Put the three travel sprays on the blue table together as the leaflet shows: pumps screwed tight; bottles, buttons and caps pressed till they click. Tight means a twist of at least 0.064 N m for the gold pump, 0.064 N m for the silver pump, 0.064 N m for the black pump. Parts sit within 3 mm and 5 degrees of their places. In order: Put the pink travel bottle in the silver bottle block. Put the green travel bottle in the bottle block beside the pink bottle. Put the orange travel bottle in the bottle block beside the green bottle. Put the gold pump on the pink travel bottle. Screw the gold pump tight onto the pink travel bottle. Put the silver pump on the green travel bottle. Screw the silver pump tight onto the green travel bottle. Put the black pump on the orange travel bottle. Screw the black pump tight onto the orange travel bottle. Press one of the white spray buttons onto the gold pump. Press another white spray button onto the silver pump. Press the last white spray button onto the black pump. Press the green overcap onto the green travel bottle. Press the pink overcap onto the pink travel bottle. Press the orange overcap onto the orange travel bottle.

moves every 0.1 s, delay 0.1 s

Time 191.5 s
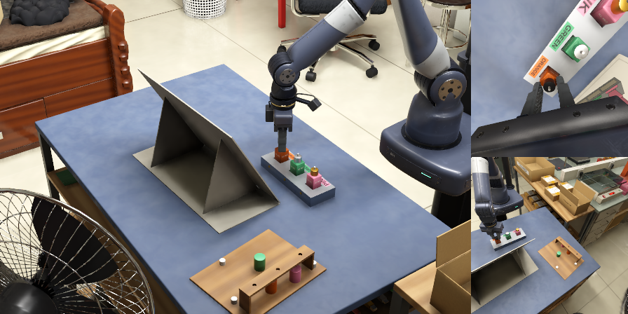C535 R528770648500600500497500400027e588653659

hold
R500500501
R501500500
R501500500500503500500
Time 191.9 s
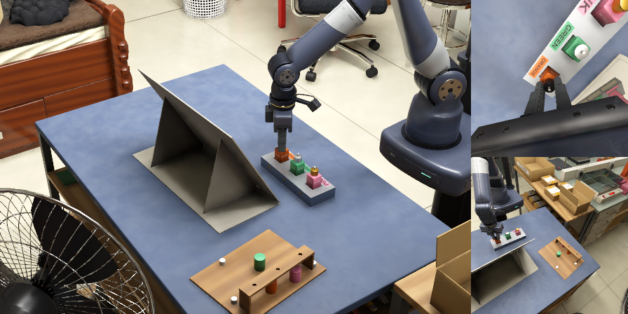C535 R528770648500600500497500400019e587653659

R501500500500521500500
R501500500500542500500
R500500500500551500500
R500500500500552500500
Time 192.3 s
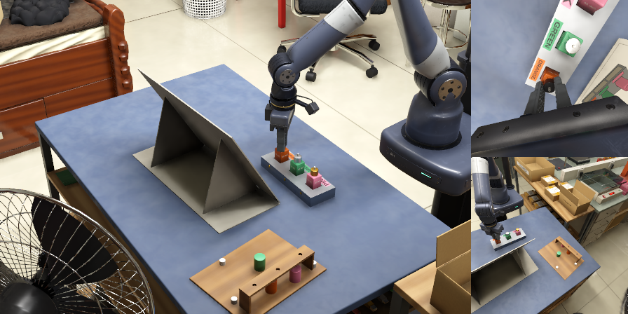C535 R528770648500600500466500406020e587653659

R500500500500552500500
R500500500501553500500
R500500500501552500500
R500500500500552500500
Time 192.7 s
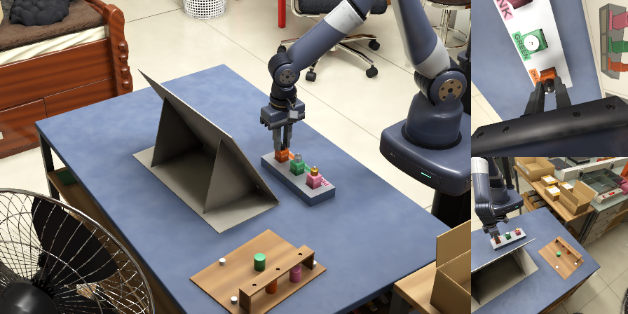C535 R528770648500600500409500457020e587653659

R500500500500553500500
R500500500500552500500
R500500500500552500500
R501500501500552500500
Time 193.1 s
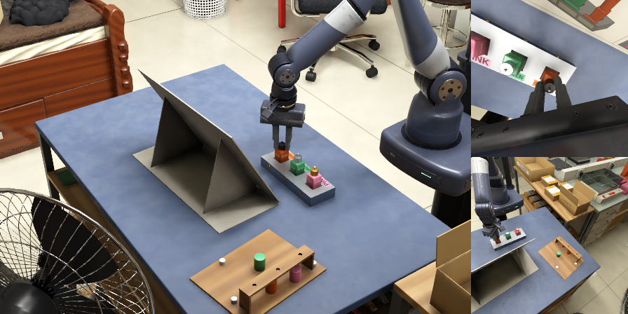C535 R528770648500600500406500533020e587653659

R501500501501552499500
R501500500501552499500
R500500500500553500500
R500500500500553500500
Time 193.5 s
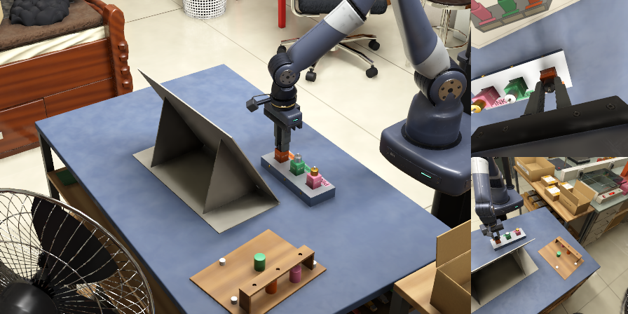C535 R528770648500600501456500590020e587653659

R501499500500553500500
R501499500500551500500
R500499500500552500500
R500500500500552500500
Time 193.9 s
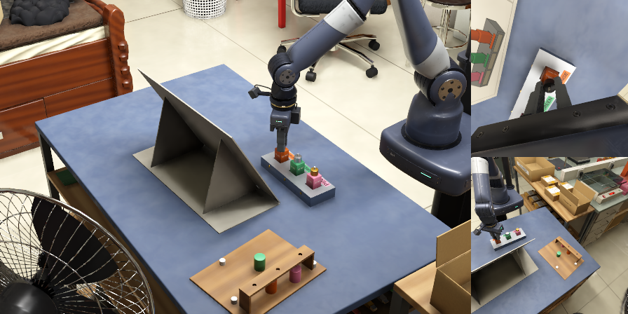C535 R528770648500600500533500595020e587653659

R500500500501552500500
R500500500501552500500
R500500500500553500500
R500500500500552501500
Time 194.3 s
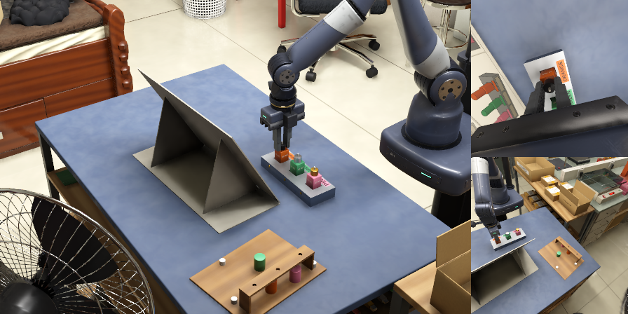C535 R528770648501600500590499544020e587653659

R500499500501552500500
R500499500501553500500
R500500501500553500500
R500500501500552500500
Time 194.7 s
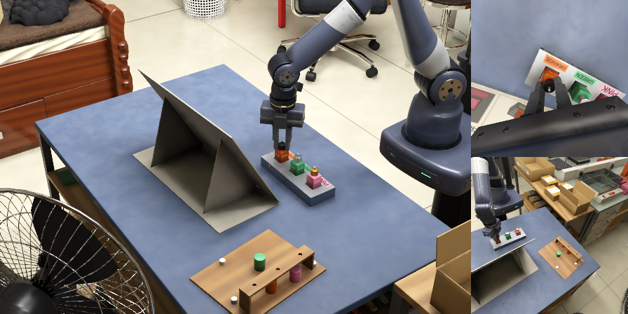C535 R528770648500600500595500468020e587653659

R501500500500551500500
R500500500501549500510
R501500500501531500507
hold
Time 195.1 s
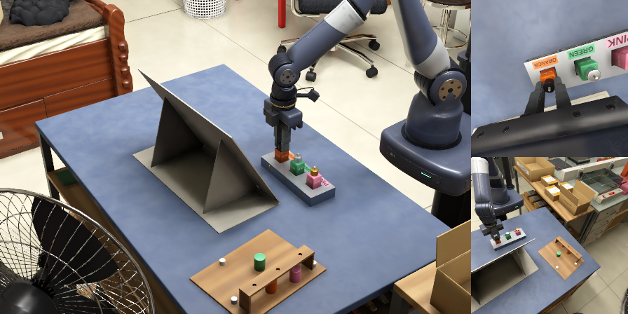C535 R528770648500600500547500412023e587653659

hold
R500499501499497500500
R500499501499478500500
R500499501500458500500
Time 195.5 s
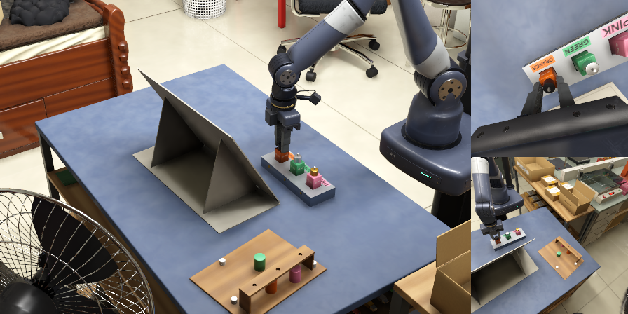C535 R528770648500600500540500408026e587653659

R501500500500450500500
R501500500500449500500
R500500500500448500500
R500499500499447500500
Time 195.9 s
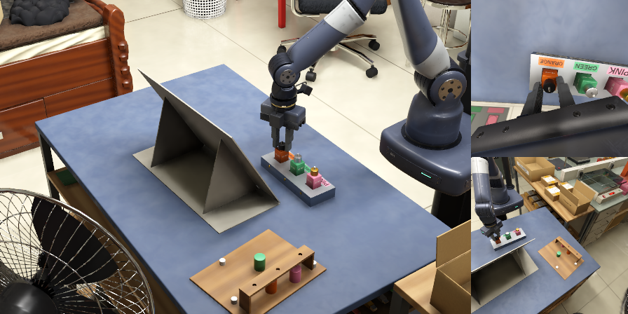C535 R528770648500600500589500455026e587653659

R500499500499448500500
R501500501500449500500
R501500501500449500500
R500500500499448500500
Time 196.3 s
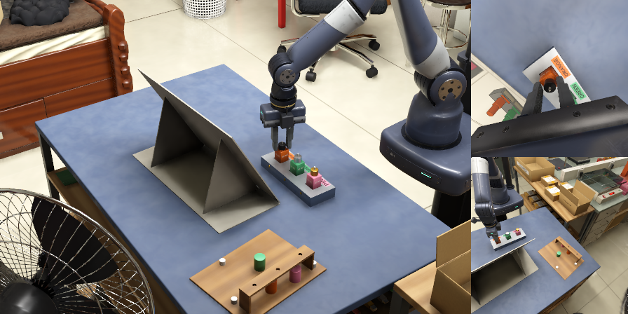C535 R528770648500600500595500532026e587653659

R500499500499449500500
R501499500500448500500
R501499501500448500500
R500500501500449500500
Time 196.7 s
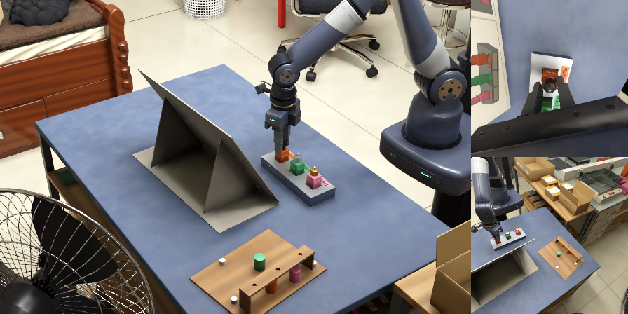C535 R528770648500600500544500590026e587653659

R500500500500448500500
R500500500499448500500
R500499500499449500500
R501499501500449500500
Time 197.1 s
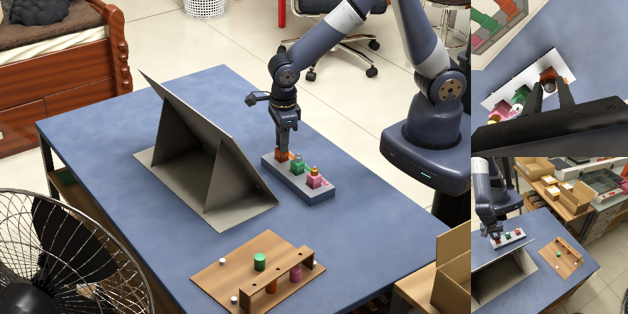C535 R528770648500600500467500594026e587653659

R501500500500448500500
R500500500500448500500
R500500500499448500500
R501499500499449500500
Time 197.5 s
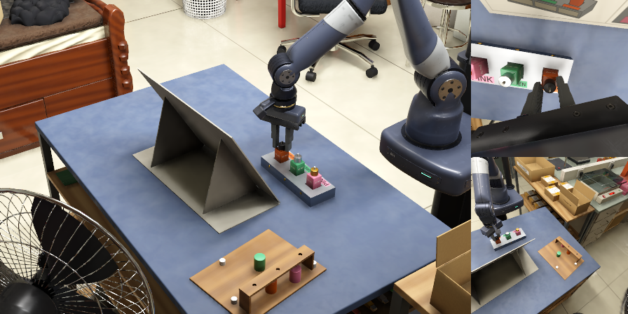C535 R528770648500600500410500543026e587653659

R501499501500448500500
R500499501500452501500
R500500500499471500500
R500500500500490500500
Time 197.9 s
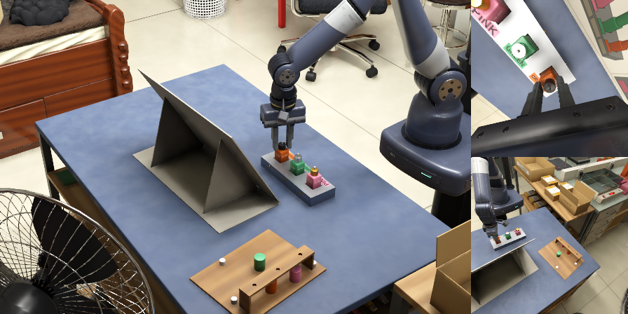C535 R528770648500600500405500468026e587653659

hold
R501499500500500500500
hold
hold
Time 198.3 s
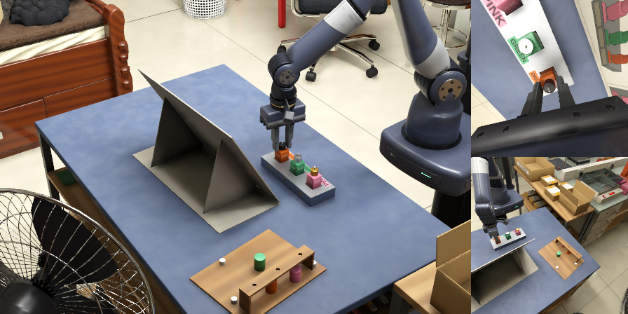C535 R528770648500600500408500460026e587653659

R500500501500500500473
hold
hold
hold
R500499500500504500500
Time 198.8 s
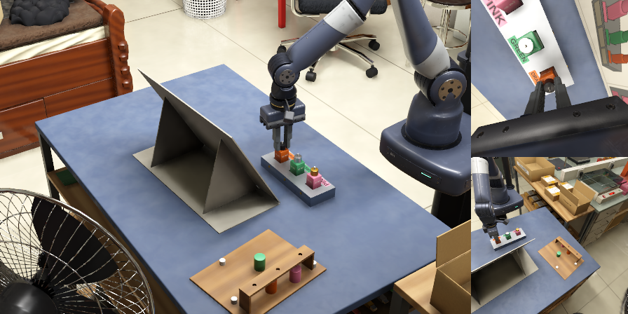C535 R528770648500600500408500460019e587653659

R500499500500522500500
R500500500500541500500
R500500500500550500500
R500500500501552500500
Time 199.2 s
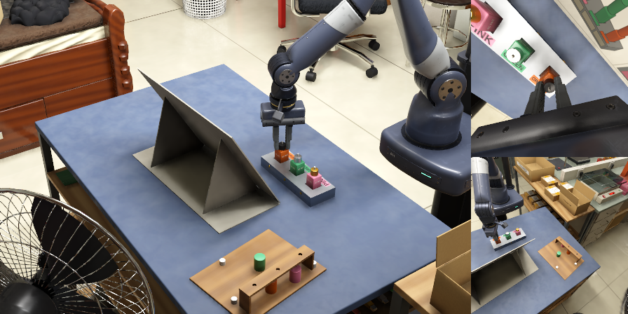C535 R528770648500600500400500500019e587653659

R500500500501552500500
R500499500500552500500
R501499501500552500500
R501500501500553500500
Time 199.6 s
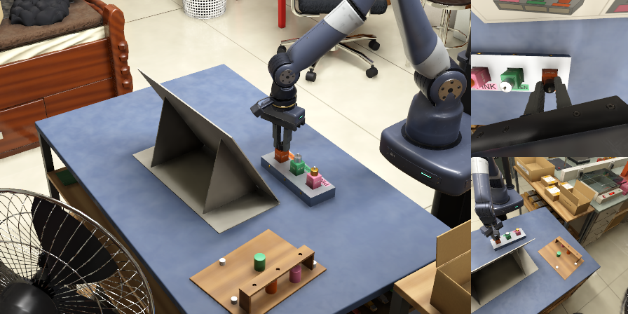C535 R528770648500600500429500570020e587653659

R500500500500552500500
R500500500500552500500
R501500500500553500500
R501500500500552499500
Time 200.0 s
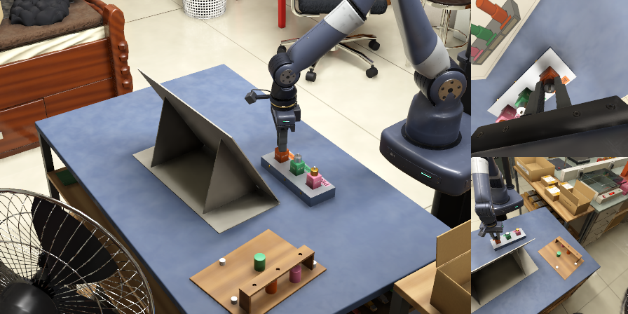C535 R528770648499600500499500600019e587653659

R501500500500552499500
R500500500500552500500
R500499500500552500500
R500499500501553500500
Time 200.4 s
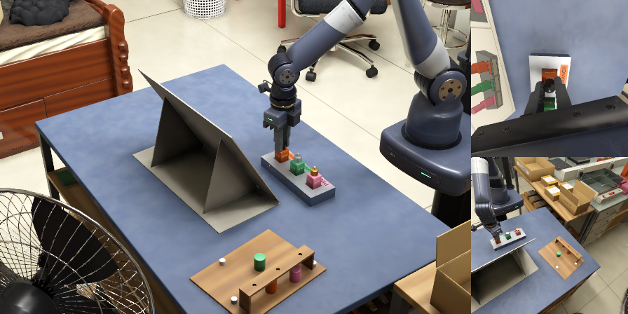C535 R528770648500600500569500572020e587653659

R500499500501553500500
R500500500500553501500
R500500500500553500500
R500500500501551500500
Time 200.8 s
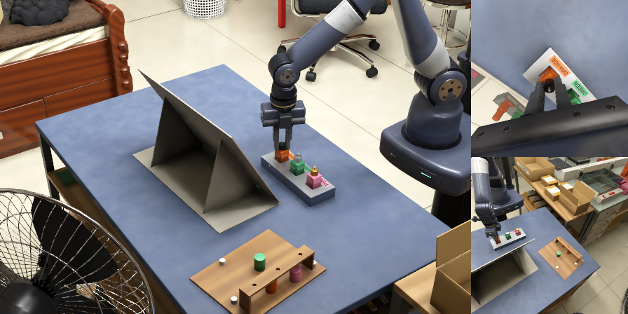C535 R528770648500600500600500502019e587653659

R500500501501552500500
R500500500500553500500
R501500500500552500500
R501500501501549500514
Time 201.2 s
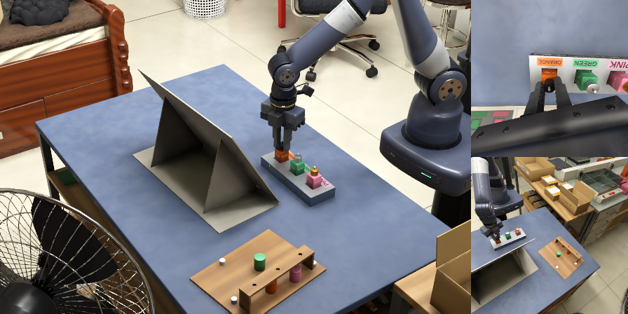C535 R528770648500600500572500431020e587653659

R501500501500531500500
hold
hold
hold
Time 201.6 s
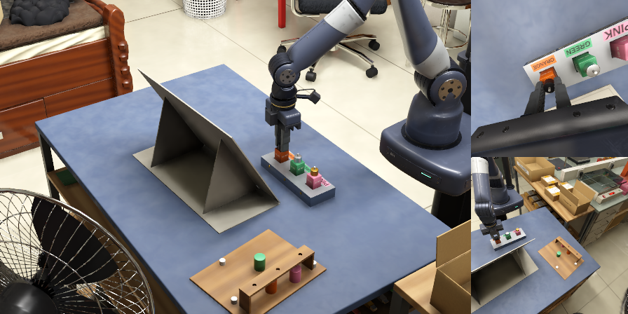C535 R528770648500600500543500410022e587653659

R500499500
hold
hold
hold
R501500500500479500500
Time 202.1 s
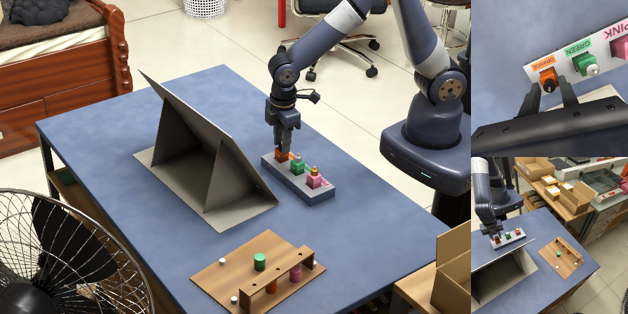C535 R528770648500600500543500410034e587653659

R501500500500458500500
R500500501500451500500
R500499501500450500500
R500499500499450500500
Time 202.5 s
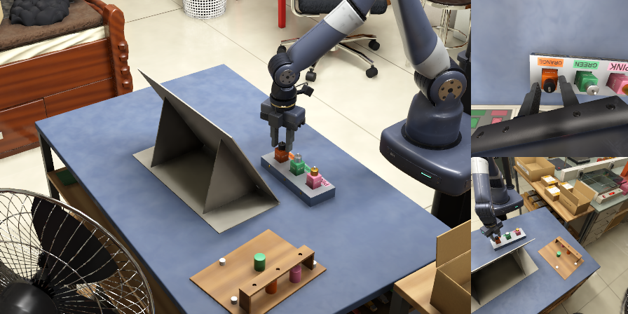C535 R528770648500600500586500449034e587653659

R501499500499451500500
R501500501500451500500
R500500500500450500500
R500500500499450500500
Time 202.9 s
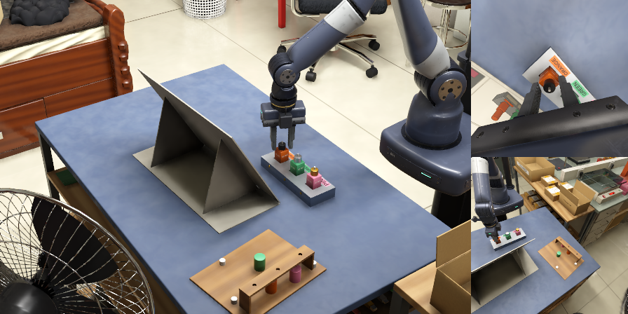C535 R528770648500600500597500522034e587653659

R501497500499454500500
R501483497500471500500
R502472490500488501500
R506479473499491502500
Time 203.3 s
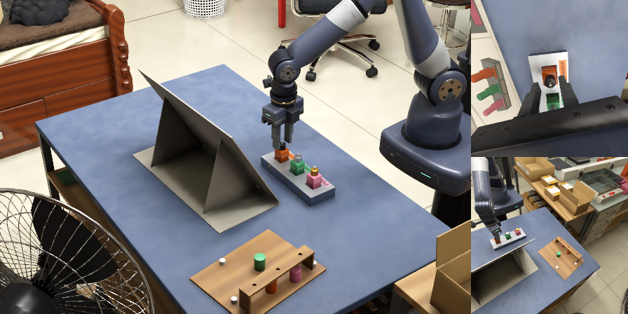C535 R528766647500600500572500570034e589652659

R509492455499488502496
R509498446499485503500
R509499445499484504500
R507500445499484504500
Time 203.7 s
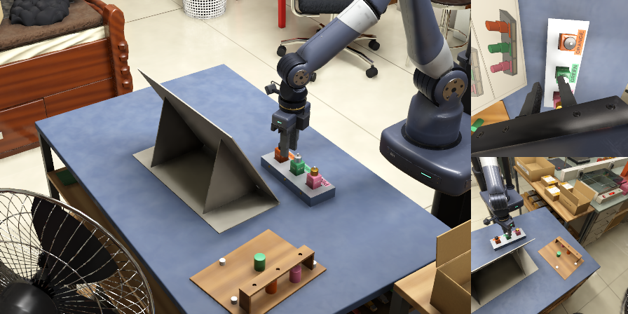C535 R532762627496600499557504582030e594650653

R504500445499484503500
R498500445499484503500
R492500446500485504500
R486500447500485504500
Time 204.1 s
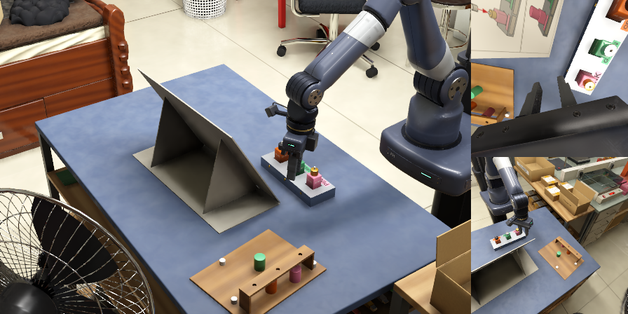C535 R532762603491600497535506594030e594653643

R481500449500484504500
R474500452500484504500
R469500455500484504500
R464500459500484504500
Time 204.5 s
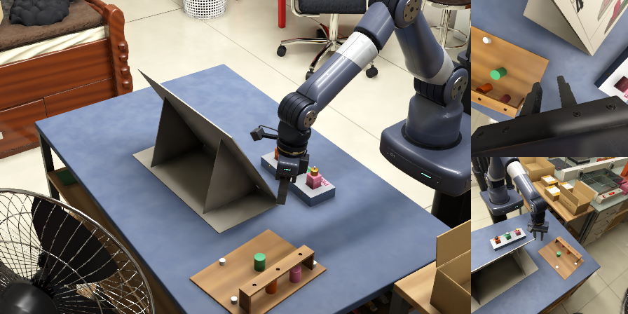C535 R522762580486599495511506599030e588661631

R460500462500485505500
R458500465500485505500
R456501466501484505500
R458509470501484505500
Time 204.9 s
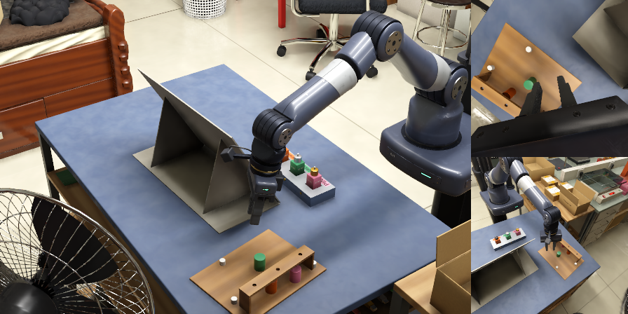C535 R504762563481598493487505599030e578677621

R462520474501485505500
R473527484501487504500
R485528493501490504500
R494517499500495503500
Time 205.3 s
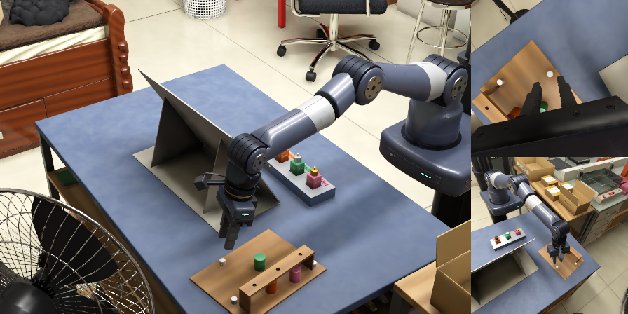C535 R490771554478597491466501594030e568700613

hold
hold
hold
R500499501
R500501500
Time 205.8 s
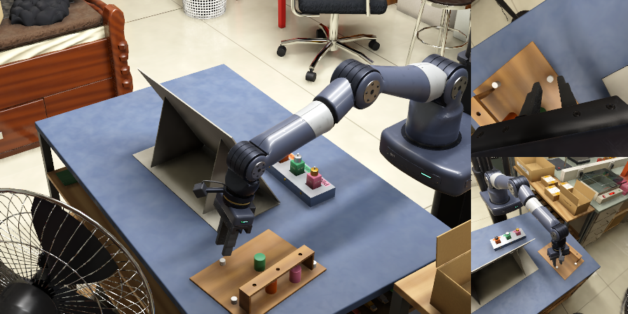C535 R489774554476597490463500593030e567702612

R497511500
R495521499
R494523499
R496517499
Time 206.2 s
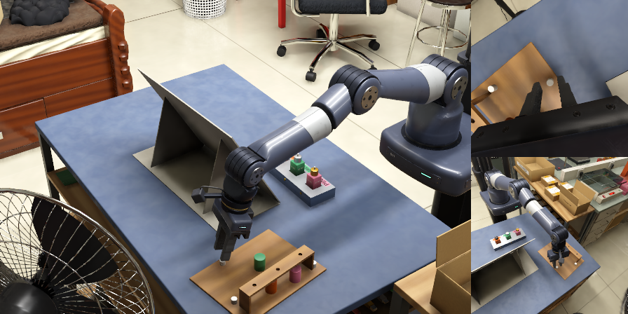C535 R488779553476597490463500593030e566707612

R498509500
hold
hold
R500499501500500500470
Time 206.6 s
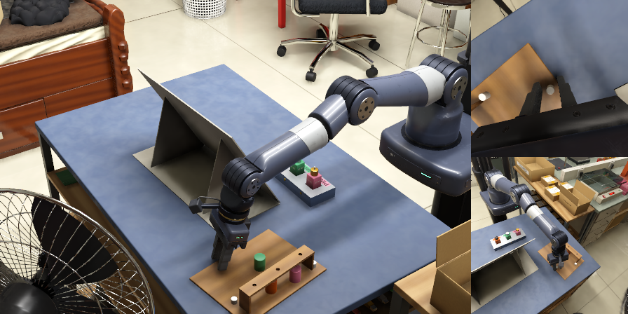C535 R486784552476597490463500593030e565712611

hold
hold
hold
hold
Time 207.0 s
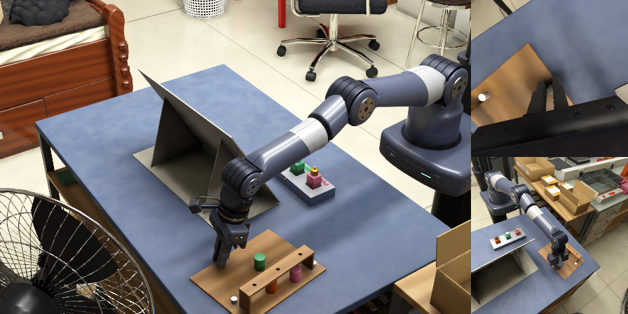C535 R486784553476597491463500593013e565713611

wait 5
R501498501
hold
hold
hold
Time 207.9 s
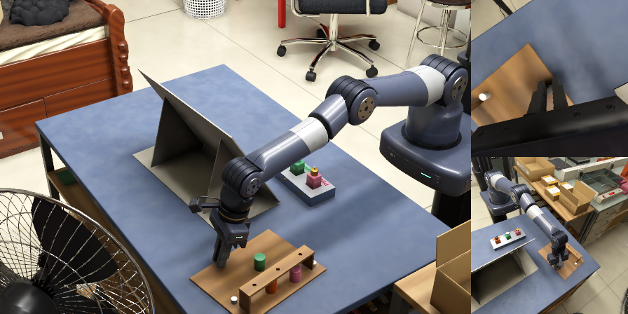C535 R486784553476597490463500593013e565712611

R501484501
R502468501
R504455502
R506452504
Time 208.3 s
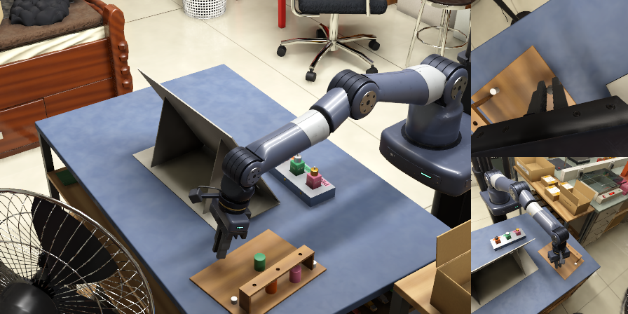C535 R487775553476597490463500593013e566709611

R513454509500501500500
R522460514
R531473521500501500500
R537488526
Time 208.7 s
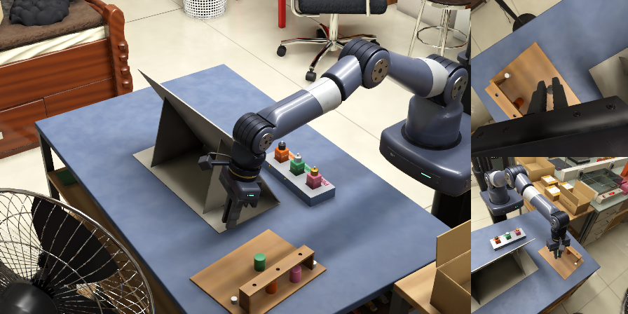C535 R494757557475596490464500593013e571691615

R540496530500501500500
R541499532
R540499534501501499500
R537500536501502499500
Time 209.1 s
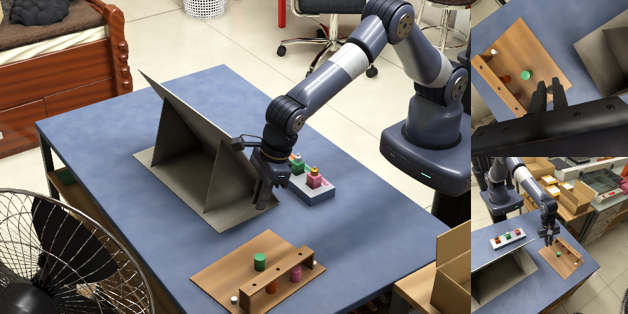C535 R511755570475596490465500594013e584668625

R535500538
R534499540
R533499542500501499500
R530499542
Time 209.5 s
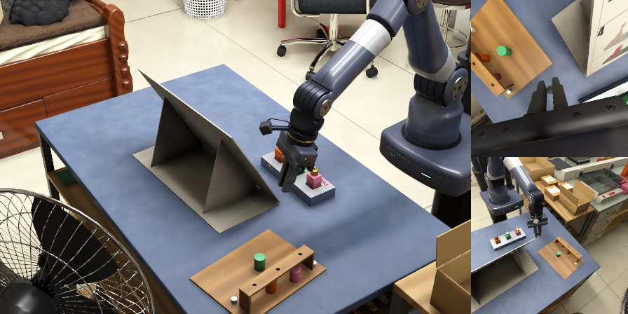C535 R527755586475596491467500594013e595655635

R527499543501501500500
R526499544501501500500
R525500545500501500500
R523502544500501500500
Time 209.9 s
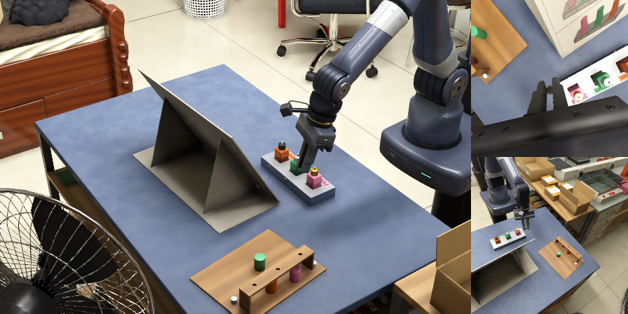C535 R539755605475596492468500595013e606647647

R517509535
R509515523501501500500
R503511511
R501504504
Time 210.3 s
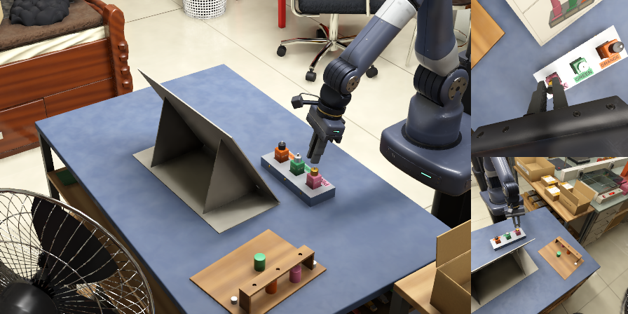C535 R545760618474596492470500595013e611644654

hold
hold
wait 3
R499500500
hold
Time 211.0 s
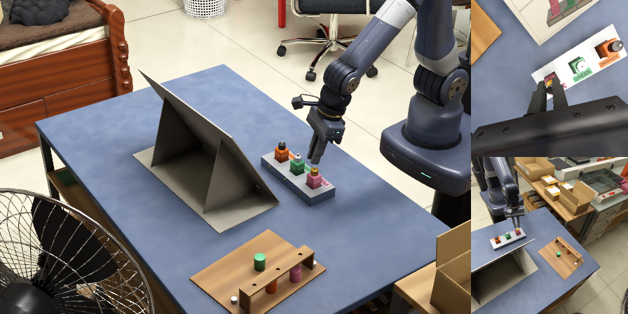C535 R545760618474596492470499595013e611644654

hold
hold
R500505500499500499500
R500510500
R500507500
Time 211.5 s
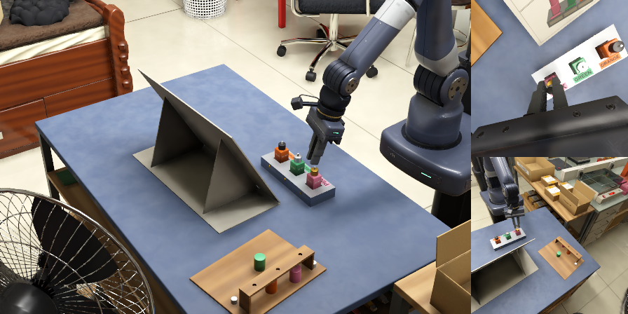C535 R545761618475596492470500595013e610644653

hold
hold
hold
R500503501
R500506501
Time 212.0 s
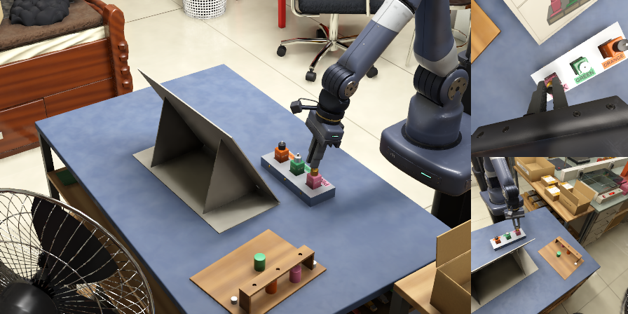C535 R545763618475596492470500595013e608645652

R500507501
R500505501
R500504500
R500505501
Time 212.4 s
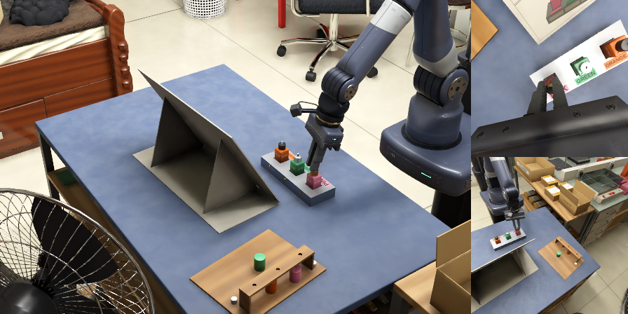C535 R545765618475596491470501595013e607645652

hold
hold
R500506501
hold
